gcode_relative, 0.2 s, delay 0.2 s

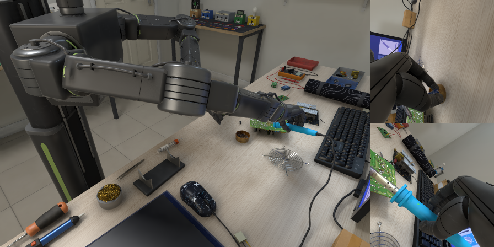R 718 -8 115, 46 7 -88, 64 67 38, 16, tips 13 23 104, 18 51 106, 4 51 106, -10 51 103, -23 47 92. L 479 64 78, 41 22 -89, -46 89 0, 0, tips 13 -29 104, 13 -47 106, 5 -37 56, -8 -34 51, -18 -34 45. Base. Camera 409 -644 553, -6 82 -57, 100 7 -1

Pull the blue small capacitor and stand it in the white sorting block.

T1 G91 G1 X-0.4 Y-1.6 Z0.7 A-0.1 B0.0 C0.2 S0.6
T2 G91 G1 X0.0 Y0.0 Z0.0 A0.0 B0.0 C0.0 S0.0
M100 (base) 0.1 5.9 -0.3
